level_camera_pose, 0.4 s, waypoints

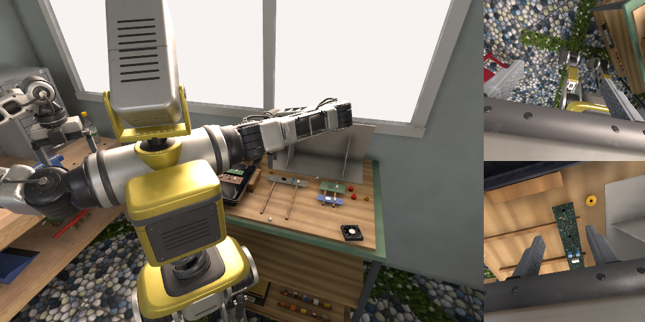R 101 646 949, 1 100 0, 36 0 93, 60. L -510 398 634, 0 100 0, 91 0 41, 110. Base. Camera 768, -3 56 83, 100 5 0
R525662487501600500536500593060 L372600408500600500591500541110 B500500500

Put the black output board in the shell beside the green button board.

R535671484500600500536500593060 L372599408500600500591500541110
